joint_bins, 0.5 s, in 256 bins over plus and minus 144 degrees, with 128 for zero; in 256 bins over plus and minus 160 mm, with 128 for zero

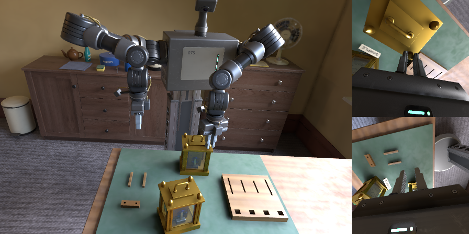R joints 127 53 -126 137 -71 11 89, 380 -340 238, 0 0 -100, -99 17 0, 23. L joints 115 -14 -128 91 -45 24 -154, 481 -49 179, 0 0 -100, -17 99 0, 15. Torso joints 751. Base. Camera 1220 -407 765, -84 22 -50, 22 97 7

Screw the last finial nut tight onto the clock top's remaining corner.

128 128 128 128 128 128 128 53 123 131 137 126 116 124 176 69 128 128 128 128
